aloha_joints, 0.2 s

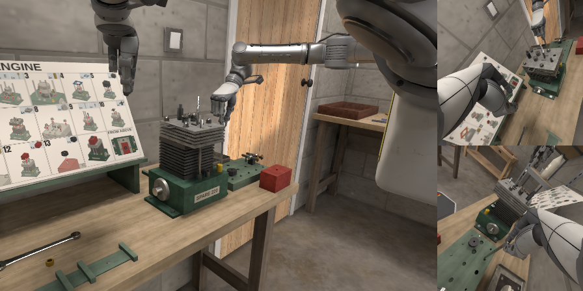R joints 74 54 -70 71 128 -70 -72, 704 -236 201, -1 7 -100, -10 99 7, 0, tips 17 40 134, 18 58 136, 7 49 67, -11 46 61. L joints 116 78 -115 129 77 -35 47, 595 193 352, 0 0 -100, -81 58 0, 14, tips 15 -31 134, 16 -74 136, 7 -47 80, -11 -43 71. Torso joints 691. Base. Camera 42 512 422, 64 -71 -29, -73 -68 6
[2.021, 1.355, -2.008, 2.252, 1.342, -0.604, 0.817, 0.13, 0.015, -0.031, 0.134, 0.016, -0.074, 0.136, 0.007, -0.047, 0.080, -0.011, -0.043, 0.071, 1.295, 0.949, -1.223, 1.241, 2.241, -1.230, -1.265, 0.00, 0.017, 0.040, 0.134, 0.018, 0.058, 0.136, 0.007, 0.049, 0.067, -0.011, 0.046, 0.061, 0.691, 0.000, 0.000, 0.000]

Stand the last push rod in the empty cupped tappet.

[2.023, 1.356, -2.008, 2.252, 1.344, -0.605, 0.816, 0.13, 0.015, -0.031, 0.134, 0.017, -0.074, 0.136, 0.007, -0.047, 0.080, -0.011, -0.043, 0.071, 1.328, 1.037, -1.242, 1.375, 2.228, -1.107, -1.081, 0.00, 0.017, 0.049, 0.131, 0.019, 0.047, 0.131, 0.007, 0.049, 0.067, -0.011, 0.045, 0.061, 0.690, 0.000, 0.000, 0.000]
